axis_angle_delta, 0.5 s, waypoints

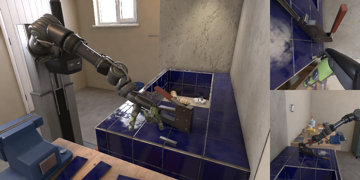R 670 -253 44, 21 -53 -82, 90 43 -4, 61, tips 16 -2 113, 17 100 109, 6 50 71, -12 46 64, -26 44 58. Camera 845 -695 364, -41 84 -36, 90 43 -3

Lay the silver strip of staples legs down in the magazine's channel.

position: 4.5 -1.6 -1.6; rotation: 0.03 -0.94 0.33 0.3; gripper: 6.1; index: 0.0 0.0 0.0; middle: 0.0 0.0 0.1; ring: 0.0 0.0 0.0; little: 0.0 0.0 0.0
